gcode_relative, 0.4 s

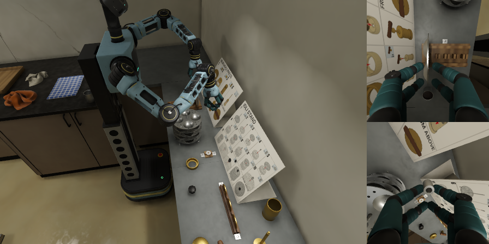R 521 -234 212, 21 -20 -96, 85 -45 28, 13, tips 19 -14 130, 19 16 130, -19 6 128, -19 -6 128. L 472 77 212, 0 -14 -99, -100 0 0, 15, tips 19 16 131, 19 -16 131, -19 -15 131, -19 15 131. Base. Camera 256 -1080 945, 7 72 -69, 99 -14 -5

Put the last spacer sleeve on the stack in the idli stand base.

T1 G91 G1 X-28.5 Y-18.2 Z39.1 A3.3 B3.3 C-14.7 S0.0
